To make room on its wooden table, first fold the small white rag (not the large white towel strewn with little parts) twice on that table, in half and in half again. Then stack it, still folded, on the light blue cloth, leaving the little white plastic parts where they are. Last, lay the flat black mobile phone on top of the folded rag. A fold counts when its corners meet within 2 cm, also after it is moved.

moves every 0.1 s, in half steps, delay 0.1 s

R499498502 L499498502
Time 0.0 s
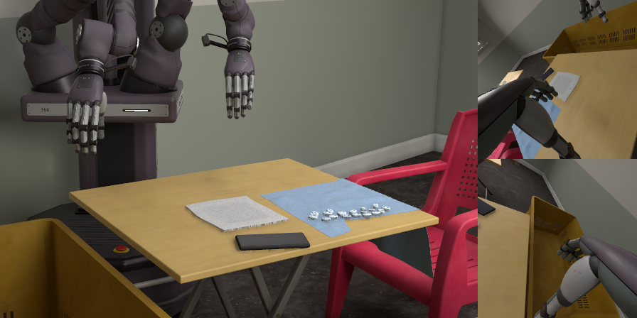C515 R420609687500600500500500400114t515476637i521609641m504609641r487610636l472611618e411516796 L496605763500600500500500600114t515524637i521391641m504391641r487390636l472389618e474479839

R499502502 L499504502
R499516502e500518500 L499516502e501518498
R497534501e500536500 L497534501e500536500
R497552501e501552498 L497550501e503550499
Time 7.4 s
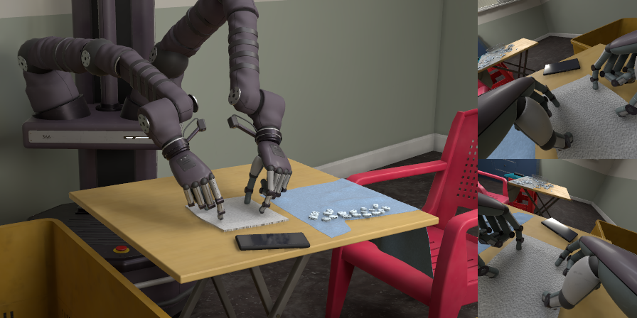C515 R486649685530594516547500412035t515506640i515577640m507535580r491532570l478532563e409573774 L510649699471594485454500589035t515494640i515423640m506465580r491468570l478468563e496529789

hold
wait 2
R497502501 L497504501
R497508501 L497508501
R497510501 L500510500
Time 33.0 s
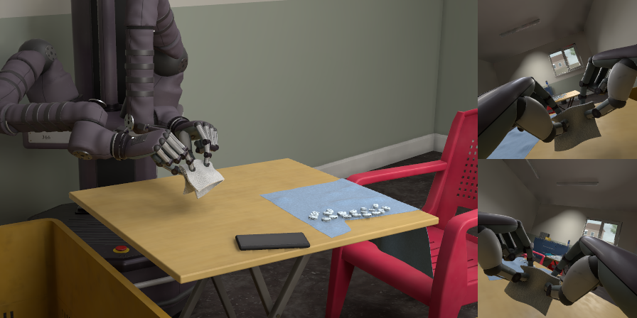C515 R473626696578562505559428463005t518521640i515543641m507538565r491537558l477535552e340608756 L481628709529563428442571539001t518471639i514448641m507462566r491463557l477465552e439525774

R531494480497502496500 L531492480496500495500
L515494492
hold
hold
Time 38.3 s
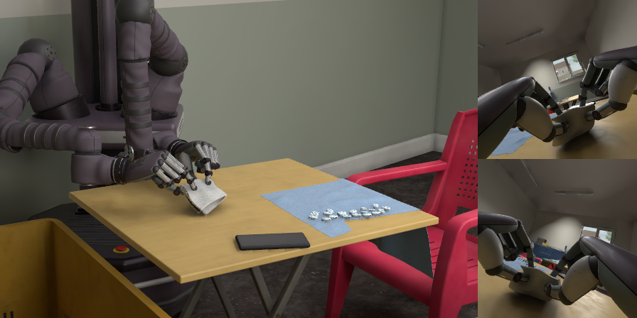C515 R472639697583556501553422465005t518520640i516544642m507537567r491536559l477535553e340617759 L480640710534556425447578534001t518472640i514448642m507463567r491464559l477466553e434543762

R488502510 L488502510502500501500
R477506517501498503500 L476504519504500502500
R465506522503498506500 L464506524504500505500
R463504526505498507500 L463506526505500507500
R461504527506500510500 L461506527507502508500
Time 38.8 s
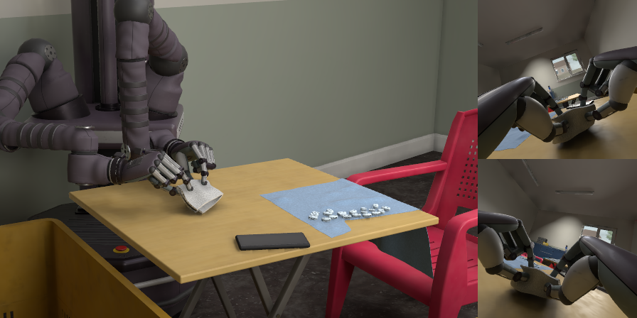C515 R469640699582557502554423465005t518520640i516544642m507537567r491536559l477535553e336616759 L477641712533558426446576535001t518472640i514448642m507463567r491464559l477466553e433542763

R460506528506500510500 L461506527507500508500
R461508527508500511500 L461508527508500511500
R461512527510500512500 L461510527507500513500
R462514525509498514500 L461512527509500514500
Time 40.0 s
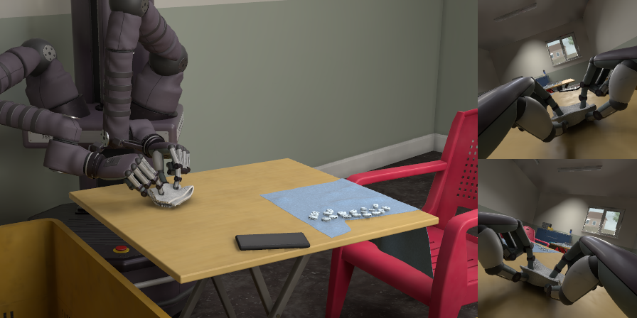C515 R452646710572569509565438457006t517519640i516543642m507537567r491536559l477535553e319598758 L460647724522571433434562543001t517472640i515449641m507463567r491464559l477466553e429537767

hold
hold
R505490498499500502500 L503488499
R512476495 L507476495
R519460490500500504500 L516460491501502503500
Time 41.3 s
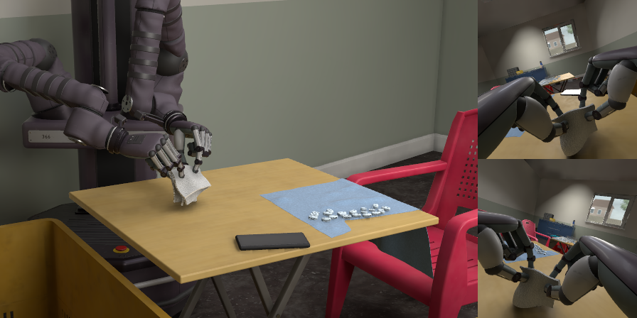C515 R466633701562577515573451453005t517519640i516543642m507537567r491536559l477535553e338576752 L474633714513578439428549548001t516473640i515450641m507463567r491464559l477466553e448517781

R534536479509502516500 L534534479510500515500
R527538483512500520500 L527536483513500518500
R521536486515500524500 L524536485515500524500
R517532489517500527500 L520530488519500528500
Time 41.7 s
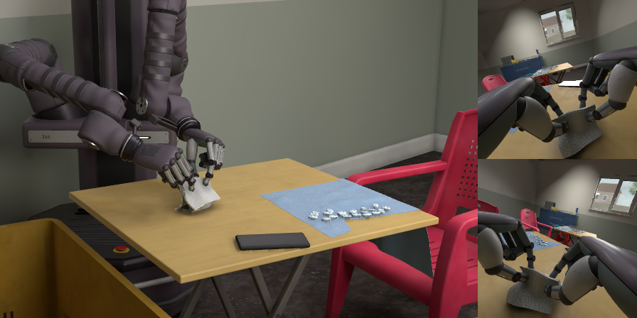C515 R472640697553582522578464449006t516519640i516542641m507537567r491536559l477535553e353574752 L479640710503584445423537551001t516473640i515450641m507463567r491464559l477466553e454518780

R514530491518500530500 L516528491520500531500
R510526494519500533500 L513524493521500532500
R507524495519500533500 L512522495520500531500
R505518498517500527500 L509516496518500526500
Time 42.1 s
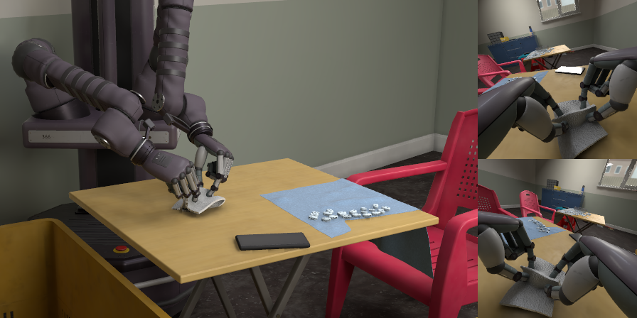C515 R474646696536587532583485446006t516519640i516542641m507537567r491536559l477535553e369574754 L481646709487589456417515555001t516473640i515450641m507463567r491464559l477466553e461518781

R502514501513500523500 L506512497514500521500
R499510502509500514500 L503506499509500514500
hold
hold
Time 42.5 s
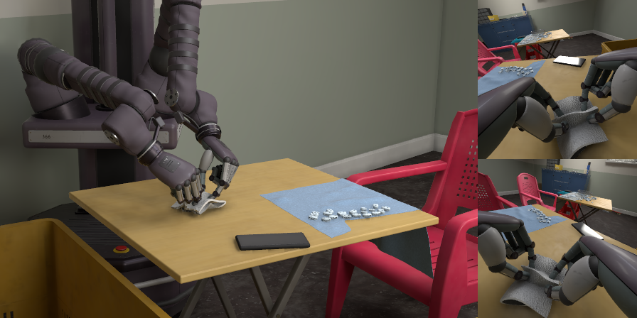C515 R474648696526588539584499445006t516518640i516542641m507537567r491536559l477535553e381577757 L482648709476590462416501555001t516473640i515451641m507463567r491464559l477466553e465518782

hold
hold
R490492510490500488500 L489488508492500485500
R480480516482500474500e405450474 L479476514484500471500
R466466521476500464500e376446472 L469462520480500462500
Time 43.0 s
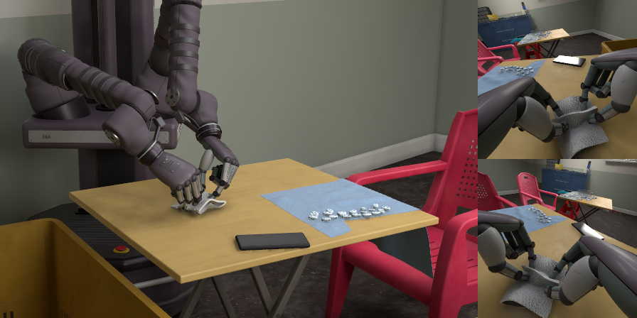C515 R474647696527588538584498445006t516518640i516542641m507537567r491536559l477535553e380576757 L482648709477590462416502555001t516473640i515451641m507463567r491464559l477466553e464518782

R464456521475500462500e372466481 L464454524475500462500
R463448523475500462500 L461448527475500462500
R463446526477500463500 L458450527476500464500t500491498
R464452524480500469500 L462456525480500469500
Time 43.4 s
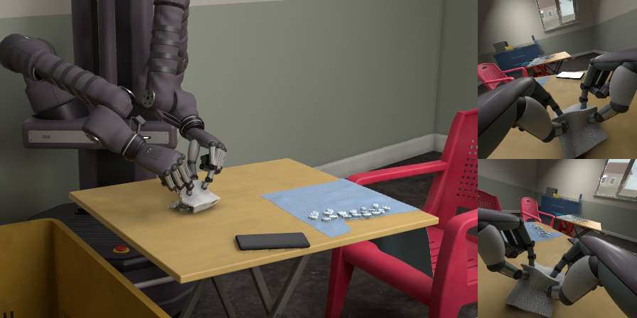C515 R470642699544586527581475447006t516519640i516543642m507537567r491536559l477535553e357568753 L478641711495587451419525553001t516472640i515450641m507463567r491464559l477466553e456516783

R469462520485500476500 L468468521484500475500
R482486513491500486500 L482490513490500485500
R496510503 L496510503
R512522495 L511520492
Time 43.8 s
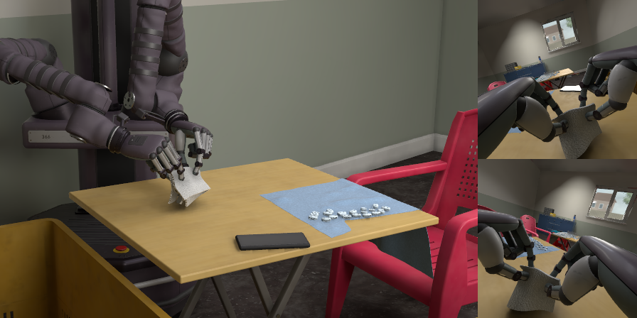C515 R465633702560579516574454451005t516520640i516544642m507537567r491536559l477535553e341571753 L472634715511580441426547549000t517471640i515449642m507463567r491464559l477466553e448516782

R521520486 L521520486
R526514485499500497500 L529516484498500499500
R530510482497500496500 L530512482497500496500
R530510482497500494500 L531510480497500494500
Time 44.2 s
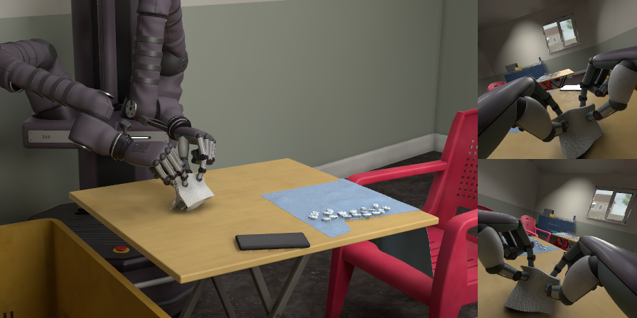C515 R468637700560578516574453451005t516520640i516544642m507537567r491536559l477535553e345576752 L475638713512580441427547549000t517471640i515449642m507463567r491464559l477466553e448520778

R531510480495500493500 L531510480495500493500
R530514482494500490500 L531512480493500492500
R527514483494500490500 L527514483493500492500
R517510489495500493500 L517510489495500493500
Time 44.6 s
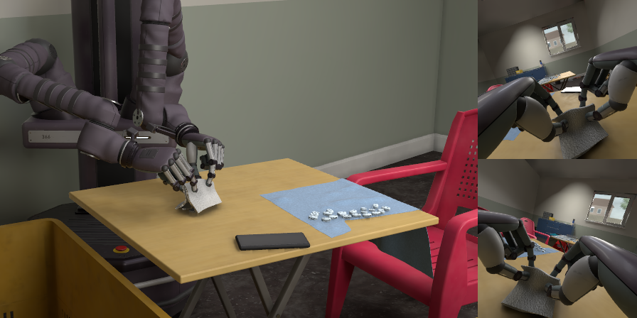C515 R474639696564576514572449453005t516520640i516544642m507537567r491536559l477535553e350583751 L481640709515577438429552548000t517471640i515449642m507463567r491464559l477466553e449524774

hold
L502498501i502510496
hold
hold
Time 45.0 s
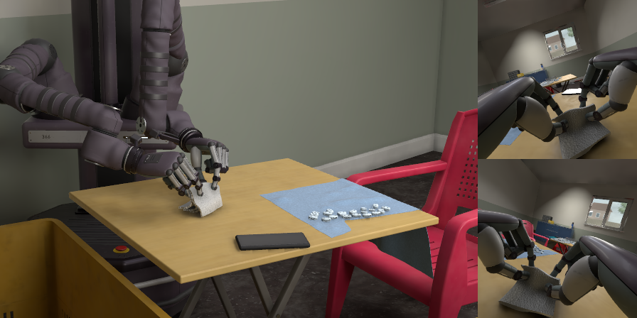C515 R476641695566574512570445454005t516520640i516544642m507537567r491536559l477535553e352588751 L484641708517575437430555546000t517471640i515449642m507463567r491464559l477466553e449527771

R504480500495500493500 L503484499495500493500
R508464498489500483500 L506470497488500484500
R513456493485500474500 L513460493484500475500
R515458490482500470500 L516460491481500472500
R518464487480500469500 L520466488479500471500
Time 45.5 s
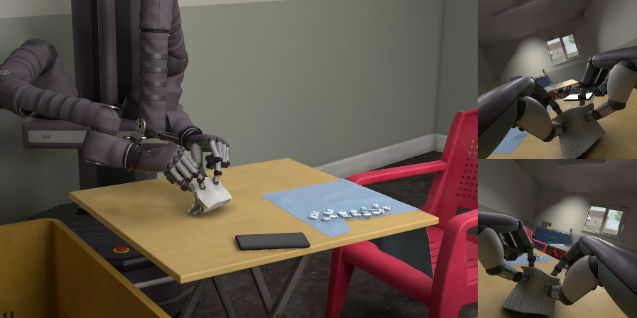C515 R478636694572569509565437457005t516521640i516544642m507537567r491536559l477535553e350593752 L485637707523570433435562543000t517471640i515449642m507463567r491464559l477466553e447528771

R519472485481500472500 L521476486479500471500
R520488488484500475500 L521490486482498474500
R515502490486502479500 L517500489486498479500
R509506496492502485500 L510504494490500488500
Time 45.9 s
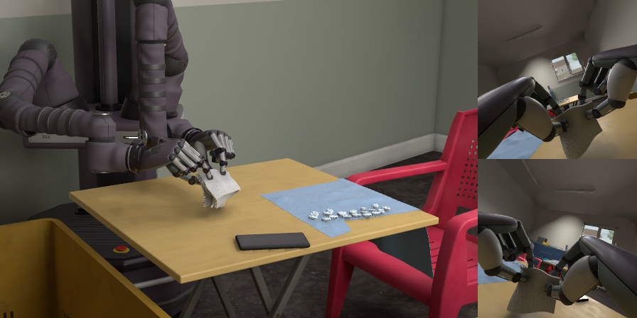C515 R483630691583556502553422466005t516521640i516544642m507537567r491536559l477535553e353607755 L490632704534557425448578535000t517470640i515449642m507463567r491464559l477466553e444534766

hold
R500498500
hold
hold
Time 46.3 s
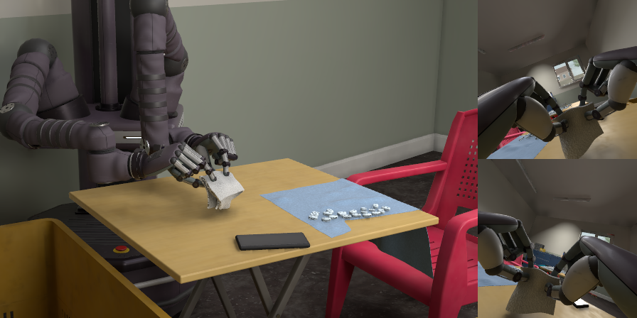C515 R484631690586551499548418468005t516521640i516544642m507537567r491536559l477535553e356613757 L491632703537552423452582532000t517470640i515449642m507463567r491464559l477466553e443539763

hold
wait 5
R492504507 L493506505
R484510512497498501500 L486512509499500497500
R475516516 L476516515
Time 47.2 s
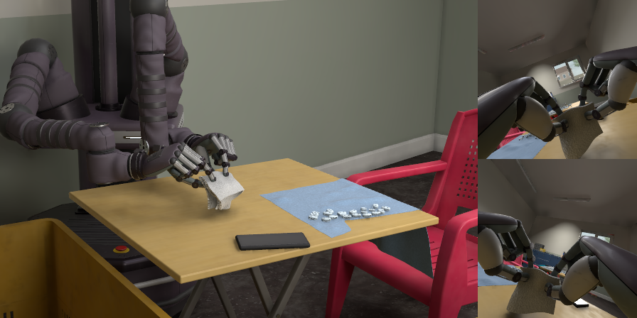C515 R483632690586551499548418468005t516521640i516544642m507537567r491536559l477535553e355614757 L491633703537552423452582532000t517470640i515449642m507463567r491464559l477466553e443539763

R471514521 L472514519
R465516522502500501500 L467514523502500501500
R464516524503500504500 L466516525503500504500
R464514524503500504500 L464516524503500504500
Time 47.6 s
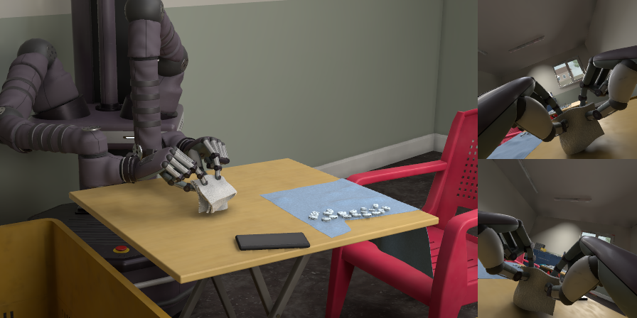C515 R478635694586551499548418468005t516521640i516544642m507537567r491536559l477535553e349616758 L486636706537552423452582532000t517470640i515449642m507463567r491464559l477466553e440542762

R463512526504498505500 L464514524502500505500
R463510526503498506500 L463510523503500506500
R464508524505500507500 L463508526505500507500
R463508526506500510500 L462508525507500508500
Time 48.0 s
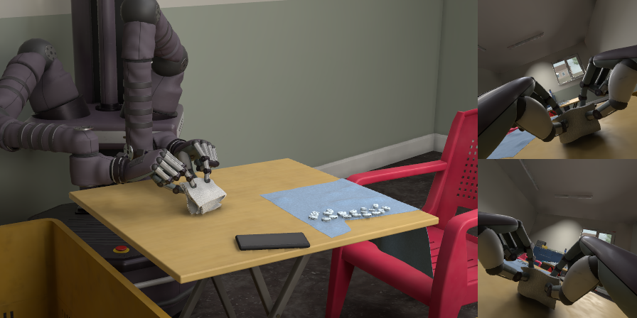C515 R471637698584554501551421467005t516521640i516544642m507537567r491536559l477535553e340616758 L479639711536555424449579533000t517470640i515449642m507463567r491464559l477466553e437542762

R461508527506500510500 L461510527506500510500
R461510527508498511500 L461510527508500511500
R461512527508498511500 L460512528507500513500
R461514527509500514500 L461512527509500514500
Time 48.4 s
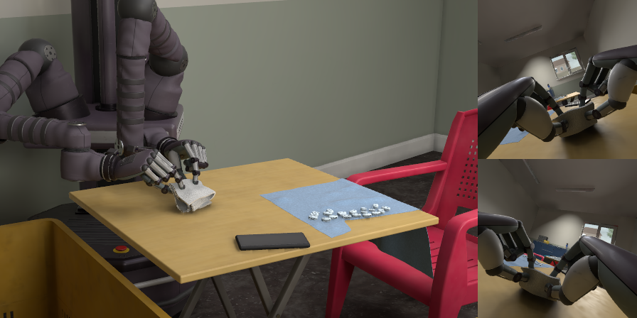C515 R464640703581559503556426463005t516520640i516543642m507537567r491536559l477535553e331610758 L472641716532560427444574537000t517471640i515450641m507463567r491464559l477466553e435540763

R461516527509500514500 L461514527509500514500
R463514526509500516500 L463514526510500515500
R465514522510500515500 L467514523509500514500
R471512521509500514500 L471512521510500512500
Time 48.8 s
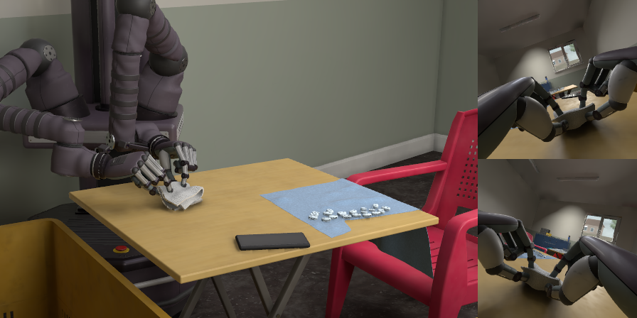C515 R457643707575566507562433459005t516520640i516543642m507537567r491536559l477535553e324602758 L464644720526567430438567541000t516471640i515450641m507463567r491464559l477466553e434538765

R477512517506498510500 L477510517507500508500
R483508511503498506500 L482508513503500506500
R488504510 L488506510503500504500
R493502505
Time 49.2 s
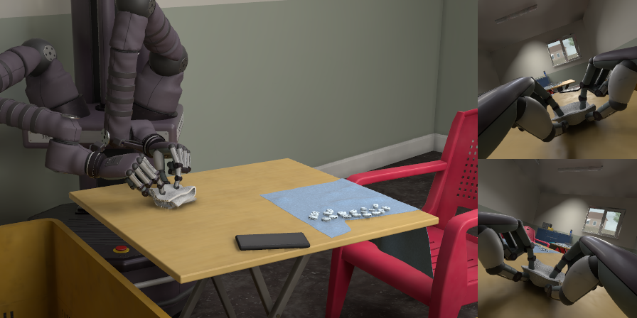C515 R453646710571569510566438457005t516519640i516543641m507537567r491536559l477535553e320595757 L460646723523570433435562543001t516472640i515450641m507463567r491464559l477466553e434537766

hold
hold
hold
R500496500499502502500i501493496r500499501 Lm500501501
Rt500504499i500503499m500500502r500498503l501499503 L499498502499502502500t500499499i500500499m499500502r500501502l500501502
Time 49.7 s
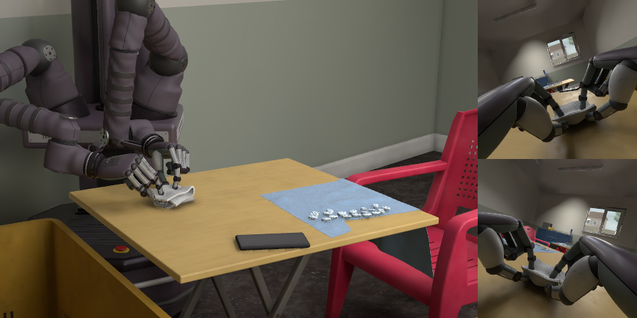C515 R452646711571569510566438457006t516519640i516543641m507537567r491536559l477535553e320595758 L459647724523571433434562543001t516472640i515450641m507463567r491464559l477466553e434537766

R500494500501502503500t500493500i499523501m500498505r500498506l501498505 L499496502501502503500t499513500i499483500m499502508r500503507l500502506
R500496500503502504500t500485500i499533500m500499507r500499507l500498506 L502496501503500504500t499523499i499472499m500504508r500504508l500502508
R501494503503500504500t499484500i499532499r500499507l500499506 L502494501503500504500t500522499i500473499m500501509r500502508
R500494504503500504500t500490499i500517498m500500507r500498505l500498505 L499494502502500505500t500512499i501485499m500499506l500501503
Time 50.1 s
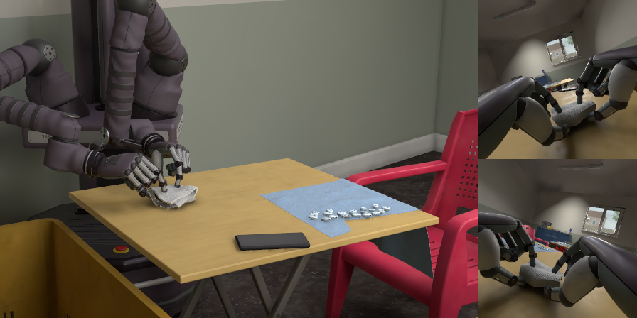C515 R452645710570570509566439456022t515513640i515564642m507535572r491534565l478533558e320593757 L459646724521572433434561544020t515485640i514433641m507466574r491467566l477468559e434536766

R498494504503500506500i500505499 L495496504503500506500t499509500i500496500
R495496504506500510500 L495496504504500509500t499508500
R494494506508500511500 L493494505508500511500t499509500
R492492507509500514500 L492494507510500512500
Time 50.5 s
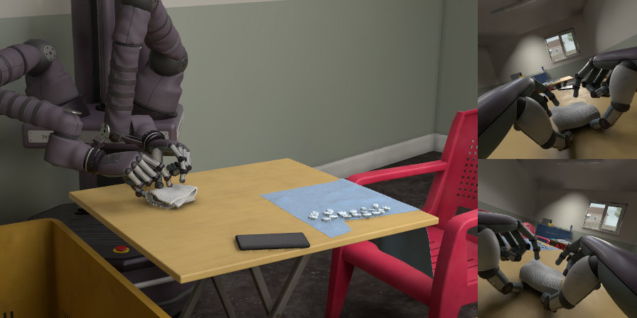C515 R451645711568573511568443454040t515503639i515580640m507535579r491532570l478531563e321587756 L459645724518573435431557545037t516494640i515419640m507465580r491468570l477469562e436533768

R492488507509500516500 L492490507512500516500
R493486505512500520500t499500500 L492488507512500520500t499504499
R495484504516500525500 L495484504515500524500t499499500
R499484502517500527500 L499482502518500526500t500496500
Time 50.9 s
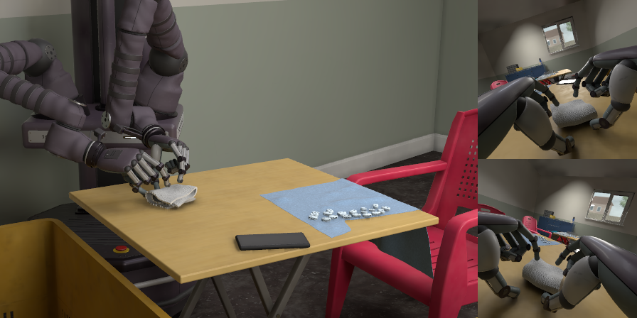C515 R450644712560578516573453451040t515503639i515580640m507535579r491532570l478531563e325575755 L457645725511579440426547549044t515501639i515419640m507465580r491468570l477469562e441526773

R504482497515500526500 L504482500518500526500
R507484495515500524500 L506484497516500525500
R511488492512500520500 L510488494512500520500
R513492493509500516500 L513490493509500516500
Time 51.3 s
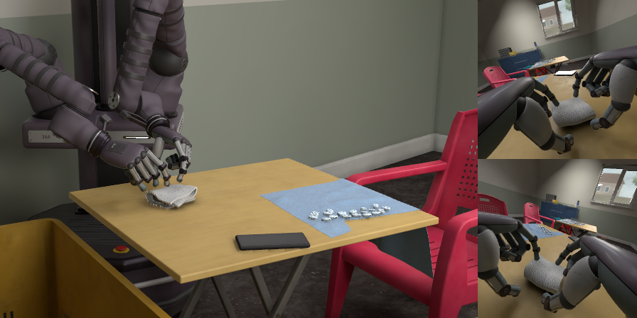C515 R449642712547585524580471447040t515503639i515580640m507535579r491532570l478531563e336559756 L456642726498586449420529553040t515497639i515419640m507465580r491468570l477469562e451517782

R509496496506500510500 L509494496
hold
L500498500502500501500
hold
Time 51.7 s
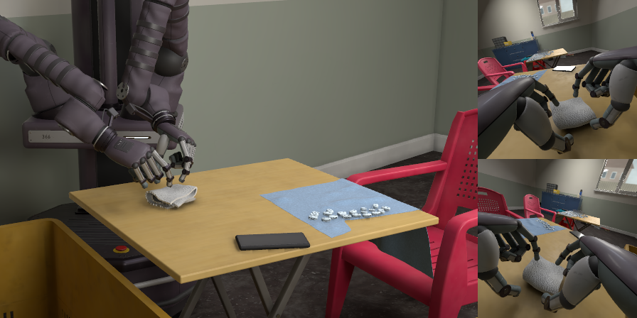C515 R451641712541587528581479446040t515503639i515580640m507535579r491532570l478531563e343554757 L458641725491588452418521554040t515497639i515419640m507465580r491468570l477469562e456514786

hold
hold
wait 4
R504516502502498501500t500504500i500495500 L506516497t500497500i500505500
R506534501504498502500 L511532492501500503500
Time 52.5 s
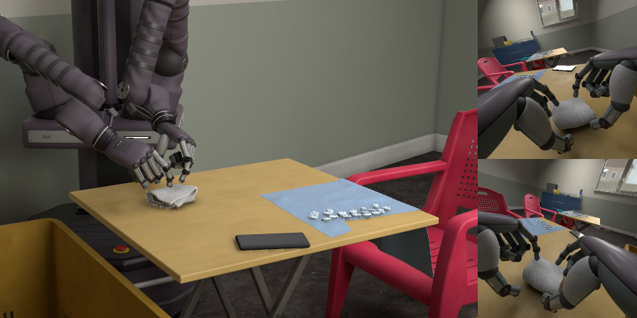C515 R451641711541587528581479446040t515503639i515580640m507535579r491532570l478531563e343554757 L458641725491588453418521554040t515497639i515419640m507465580r491468570l477469562e456513786

R506542501i500495500 L512540490i500505500
R505534498t500502500i500496500 L508532493t500498500i500505500
R505520498498500499500i500496500 L504520497499500497500t500498500i500505500
R504510497497500496500t500502500i500496500 L503508499t500497500i500505500
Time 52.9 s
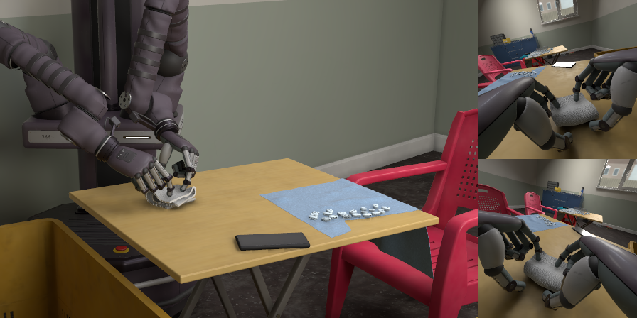C515 R452647712540586530582481446033t515507639i515575640m507535579r491532570l478531563e345559755 L459647723490588454418519554034t515494639i515425640m507465580r491468570l477469562e456518781

R504502497497500496500t501503500i500496500 L504502497497500496500t500497500i500504500
R504500497497500496500t501504500i500496500 L505502498497500496500t500496500i500504500
R504500497496500495500i500496500 L505502498498500495500t500496500i500504500
R504500497496500495500t500503500i500496500 L505500498497500494500t500496500i500504500
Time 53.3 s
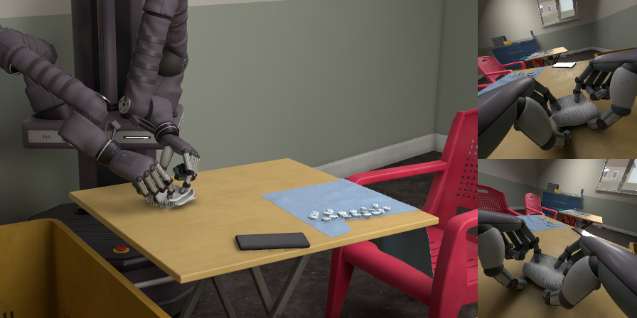C515 R453649711542586529582479447027t515510639i515569640m507535579r491532570l478531563e345561754 L460649722492588452418522554026t515490639i515432640m507465580r491468570l477469562e455520779

R504500497497500494500t500503500i500496500 L504500497497500494500t500496500i500504500
R505498498495500493500t500504500i500496500 L504500497495500493500t500496500i500503500
R504498497494500490500t500504500i500496500 L504500497493500492500t500496500i500503500
R503498499494500490500t499505500i499496500 L504500497494500490500t500495500i500503501
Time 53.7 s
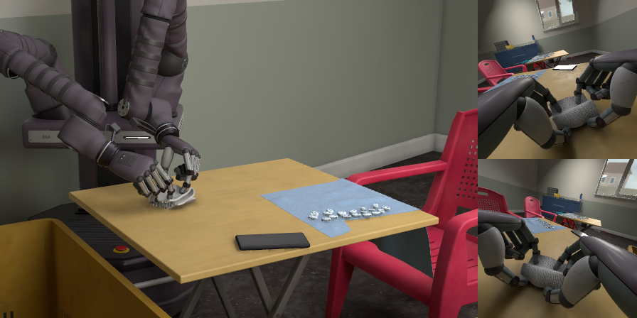C515 R454649710545585527581474447021t516514639i516564640m507535579r491532570l478531563e343564754 L462648722496587450419526553019t516485639i515438640m507465580r491468570l477469562e454521777

R503500499492500489500t499505500 L504498497492500489500i500503501
R504498500490500488500t499505500i500496500 L503496499491500486500t499496500i500503500
R504496500489500483500t500505500i501495500 L503496499489500483500t499495500i499505500
R502496501488502480500t499505500i500494500 L502496501486500479500i500505500
